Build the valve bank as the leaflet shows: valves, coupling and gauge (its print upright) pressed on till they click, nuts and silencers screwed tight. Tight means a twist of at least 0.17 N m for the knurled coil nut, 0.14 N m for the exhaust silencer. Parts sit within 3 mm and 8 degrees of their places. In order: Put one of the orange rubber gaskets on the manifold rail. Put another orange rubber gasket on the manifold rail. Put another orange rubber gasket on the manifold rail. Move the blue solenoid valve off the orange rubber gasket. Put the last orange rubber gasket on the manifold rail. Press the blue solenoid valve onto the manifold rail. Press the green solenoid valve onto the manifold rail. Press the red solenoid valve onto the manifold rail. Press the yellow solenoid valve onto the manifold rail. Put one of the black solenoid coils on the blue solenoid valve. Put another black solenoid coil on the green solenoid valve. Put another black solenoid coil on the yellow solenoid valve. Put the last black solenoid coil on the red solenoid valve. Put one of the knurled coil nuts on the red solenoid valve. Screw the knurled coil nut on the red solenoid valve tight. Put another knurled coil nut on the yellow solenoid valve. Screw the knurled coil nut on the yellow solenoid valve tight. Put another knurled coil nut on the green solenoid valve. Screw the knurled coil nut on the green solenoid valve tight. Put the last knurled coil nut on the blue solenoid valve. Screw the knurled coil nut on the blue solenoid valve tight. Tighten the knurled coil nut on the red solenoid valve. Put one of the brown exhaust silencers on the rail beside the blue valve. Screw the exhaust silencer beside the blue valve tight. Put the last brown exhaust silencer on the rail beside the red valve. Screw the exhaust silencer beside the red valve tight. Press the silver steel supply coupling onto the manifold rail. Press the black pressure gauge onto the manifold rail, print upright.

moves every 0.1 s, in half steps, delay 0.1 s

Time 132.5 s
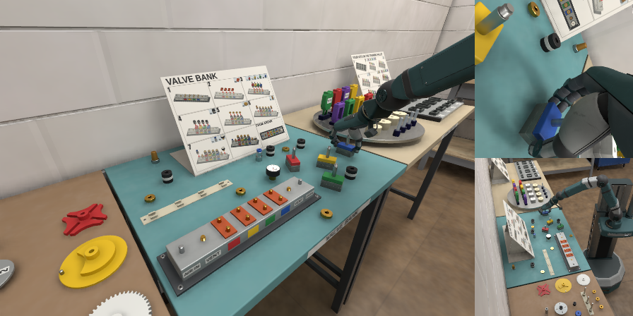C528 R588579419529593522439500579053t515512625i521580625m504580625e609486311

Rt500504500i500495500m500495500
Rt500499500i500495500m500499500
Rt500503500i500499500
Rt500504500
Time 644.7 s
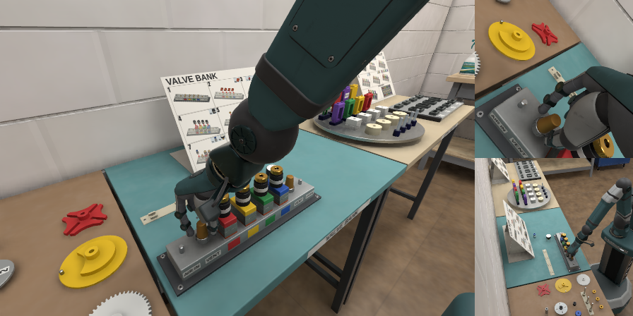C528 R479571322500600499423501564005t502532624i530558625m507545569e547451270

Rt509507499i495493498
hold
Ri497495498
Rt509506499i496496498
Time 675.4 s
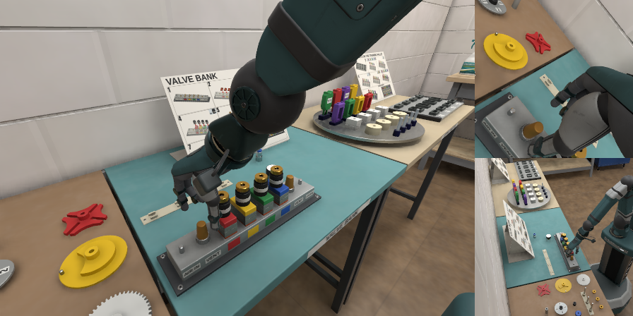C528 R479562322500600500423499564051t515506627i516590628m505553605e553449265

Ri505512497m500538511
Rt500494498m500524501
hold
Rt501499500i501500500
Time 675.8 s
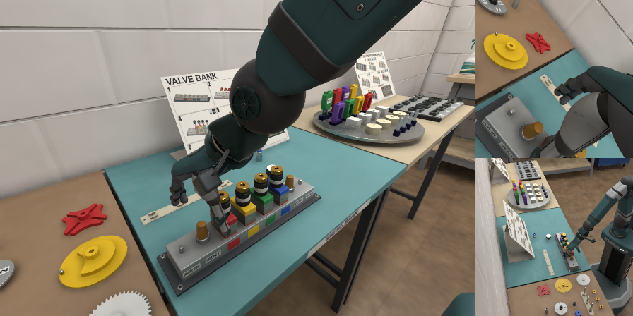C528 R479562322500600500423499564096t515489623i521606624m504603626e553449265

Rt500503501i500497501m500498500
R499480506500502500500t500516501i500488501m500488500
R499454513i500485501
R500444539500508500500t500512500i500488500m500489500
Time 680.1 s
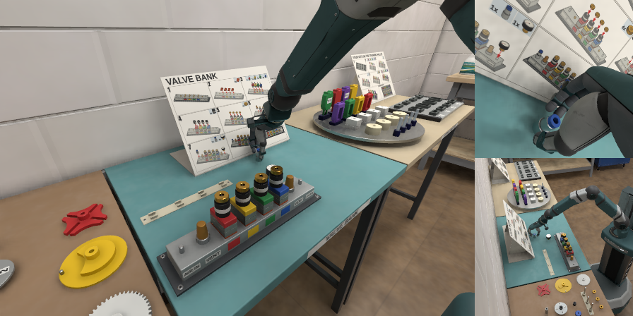C528 R513579411500600500471500596028t515526624i521568626m504568625e546474316

Rt500504500i500494500m500495500
Rt500504500i500494500m500495500
Rt500504500i500494500m500495500
Rt500504500i500494500m500495500
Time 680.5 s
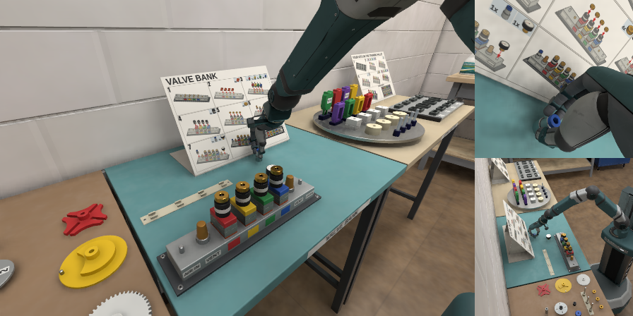C528 R513579411500600500471500596017t516530624i521561626m504563625e546474316

Rt500504500i500494500m500495500
Rt500501499i500497499m500499499
Rt500507498i500495498m500498499
Rt501514496i499492497m500497498
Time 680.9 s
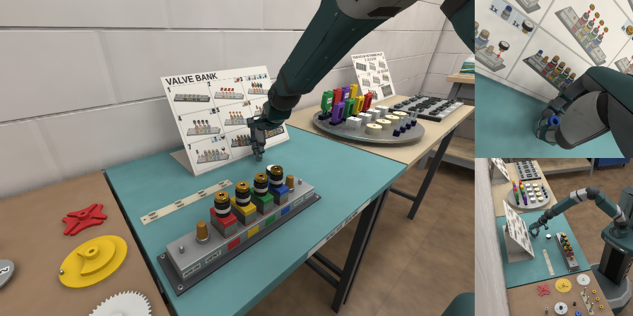C528 R513579411500600501471499596012t515531625i521557626m504559626e546474315

Rt501517495i499490496m500495498
hold
Rt501516495i500488496m501494498
hold
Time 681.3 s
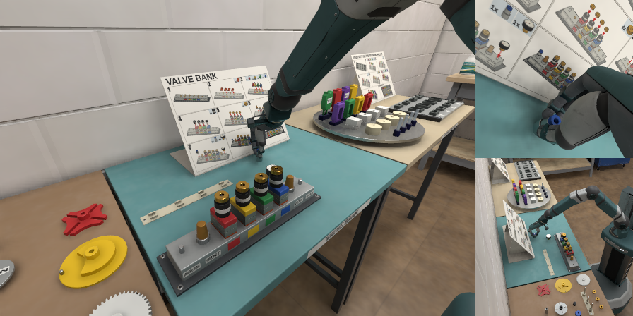C528 R513579411500600500471500596009t515533624i521557626m504559625e546474316

Ri499489496
R500498500
R500494500
R500484500
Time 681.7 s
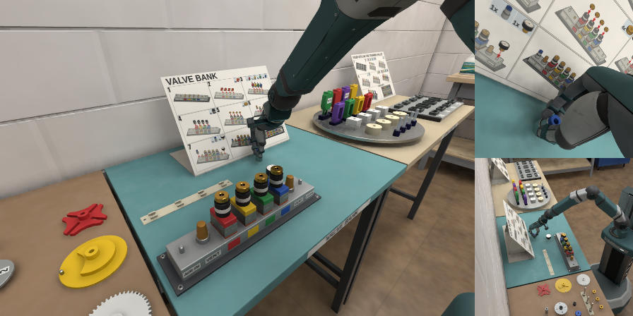C528 R513579411500600500471500596009t515533624i521556626m504559626e546474315

R497464496
R487448488500498500500
R469442470500492500500
R451448449500488500500t503517494i499490496m500494497
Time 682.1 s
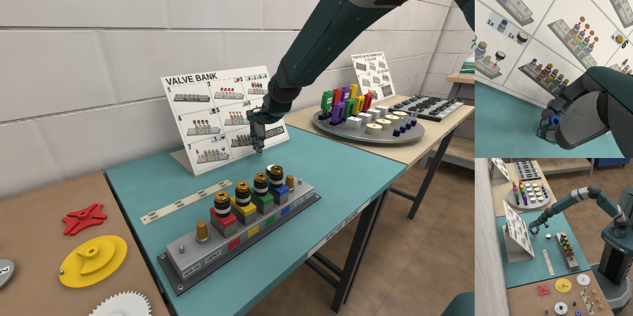C528 R512572410500600500471500596009t515533624i521556626m504559626e546471313

R439464433500486500500
R433482422498484500500
R432492418498482500500
R433494416500482500500
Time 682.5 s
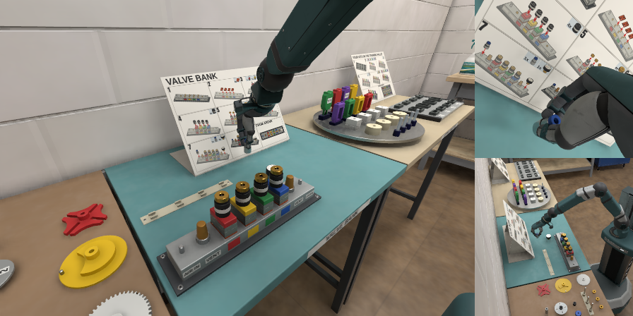C528 R499565395500600500460500592009t516534624i521556626m504559625e543463301

R437494413500482500500
R440496410498482500500
R442494408498482500500
R445494405498482500500
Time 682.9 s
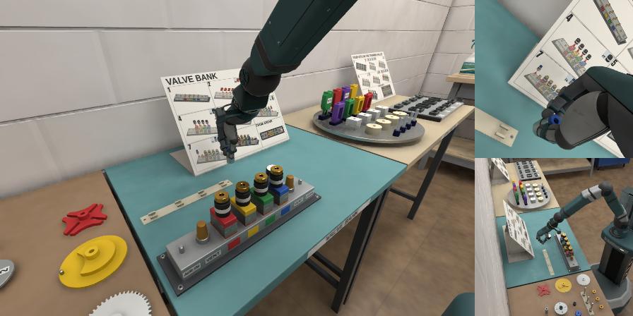C528 R487564378500600501449499586009t516534624i521557626m504559625e542459292

R451494402500482500500
R455494401500480500500
R459494400498480500500
R462494398498480500500
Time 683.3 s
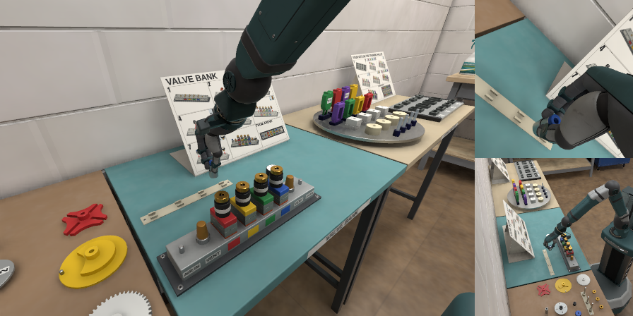C528 R479563361500600501439499579009t516534624i521557626m504559625e542456285

R466494397498480500500
R472494394498480500500t501516495
R478494394498480500500
R482494393498480500500
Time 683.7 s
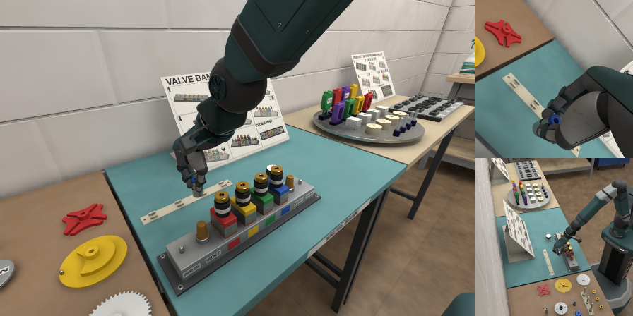C528 R473561338500600501427499569009t516534624i521557626m504559625e546451273

R487494397500480500500
R493498407500482500500
R496502429498486500500
R495504454498490498500
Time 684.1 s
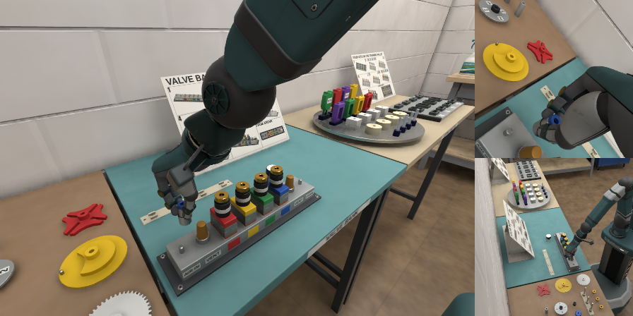C528 R471561319500600501419499558009t516533624i521556626m504559625e551449266

R495506475
R498506488
hold
hold
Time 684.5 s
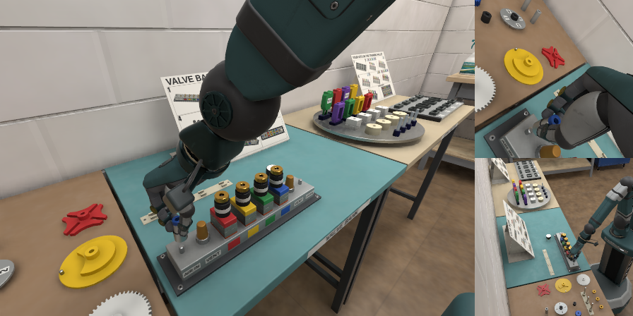C528 R471562314500600500417500556009t516533624i521556626m504559625e551449265

R496504499
R492510500
R494516501
R498520500
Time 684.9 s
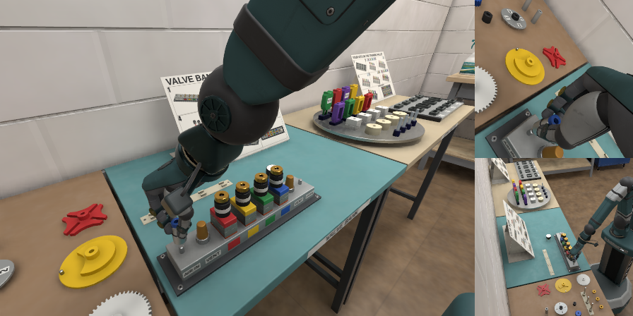C528 R470563314500600500417500556009t516533624i521556626m504559625e549450266

R500520500
R500518500
R500514500
R500510500
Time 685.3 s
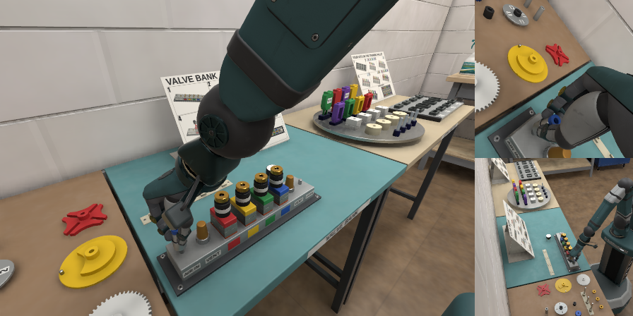C528 R470567314500600500417500556009t516533624i521556626m504559625e547450268

R500510500
R500510500
R500508500500500500500
hold
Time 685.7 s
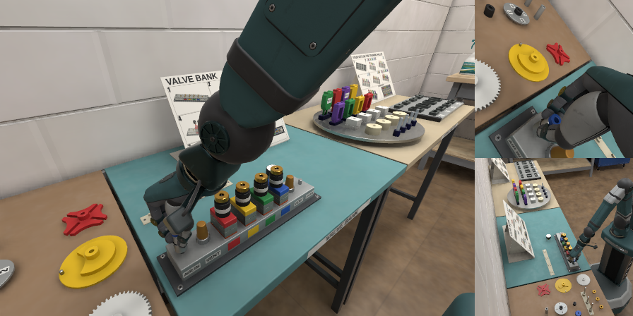C528 R470568314500600500417500556009t516533624i521556626m504558625e546451268

hold
hold
Rt503524490i499484493m500492496
R500504500t504531486i499480491m501489495
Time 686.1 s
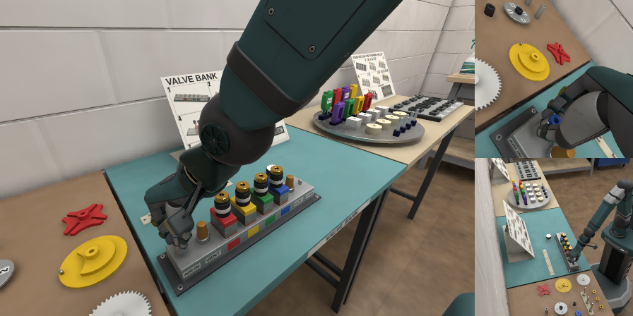C528 R470568314500600500417500556009t516533624i521556626m504558625e545451268

R500510500m501489495
R500518500t503531486i500479490m501488495
R500522502
R502526502
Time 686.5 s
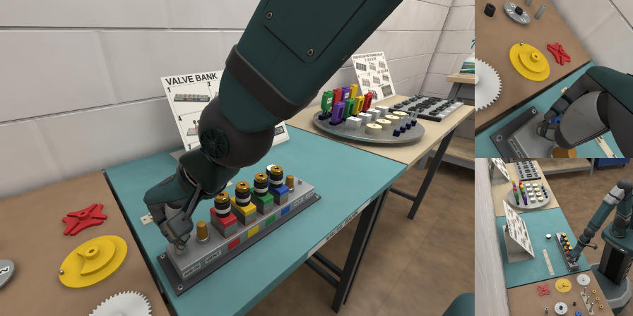C528 R470569314499600500417499556006t518535624i519554625m504558625e544451269

R502530500
R502532500
hold
hold
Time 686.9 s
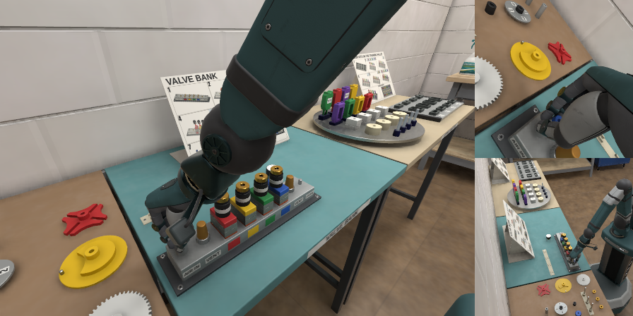C528 R470571314499600501417499556003t520537623i521551624m504558625e543451270

R502514502
R502506502
R500498502
R500492502
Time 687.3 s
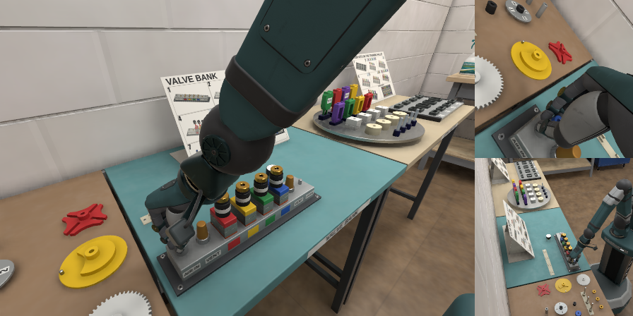C528 R470570314500600500417500555003t520537623i521551624m504558625e544451269

R500492502
hold
Rt499528487i498482492m501487494
hold
Rt499521491i498486493m501490495
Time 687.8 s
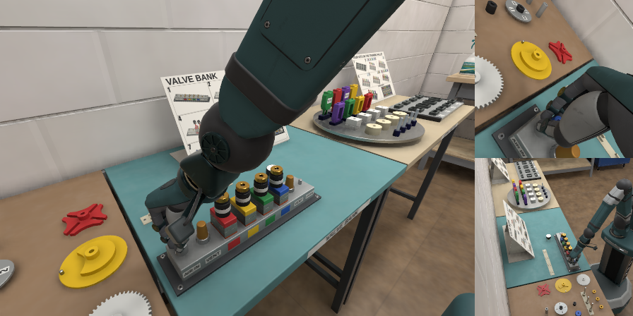C528 R470570314500600500417500556000t521539623i521551624m504558626e544451269

R501500504t499506498i500496498m500497499
R503504504t499498500i502502499m500502500
Rt499495500i502504500m500505501
Rt498493500i501506500m500507500
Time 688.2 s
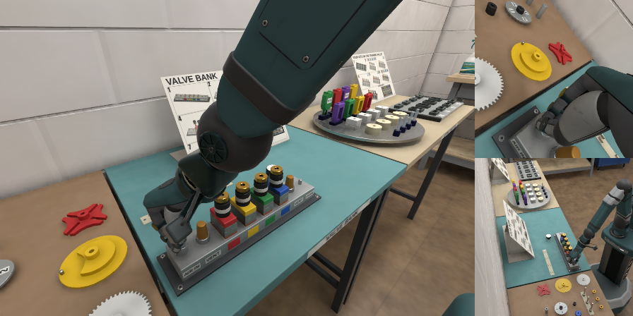C528 R470570314500600500417500556002t522539623i521552624m504559625e544451269

Rt494479501i501521501m500516500
R502496502t492470501i501524501m500516500
R502476502i500520501m500514500
R500454502t498492500
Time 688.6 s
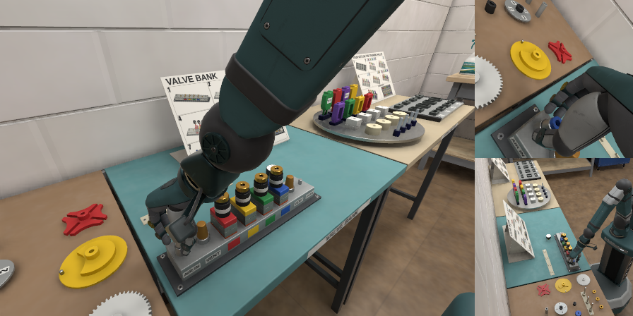C528 R470570315500600500417500556045t516515624i522574625m504575626e545451268

R504428507500502500500t500502500
R508414517500504500500
R514412536500510500500
R522422555500514500500
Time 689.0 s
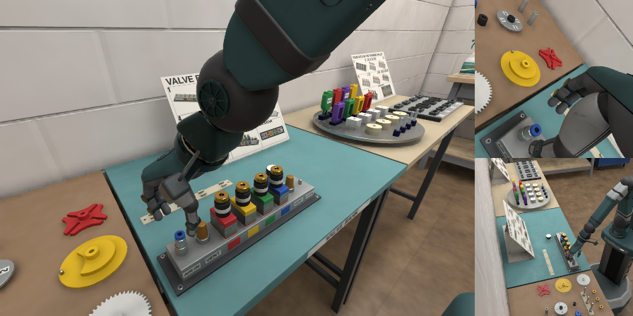C528 R471555317500600500418500557053t515513624i521580625m504580626e555448262

R528440574500518500500
R534458587500522500500
R538476594500524500500
R543490597500524500500
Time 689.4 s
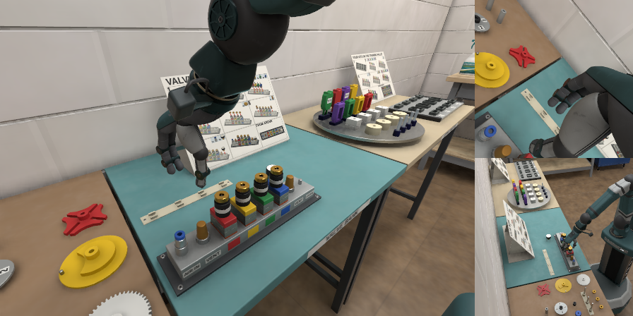C528 R475544329499600500425500567052t515513624i521580625m504580626e557448262

R551498598502524500500
R559500596502524500500
R564500591502522500500
R567502588502522500500
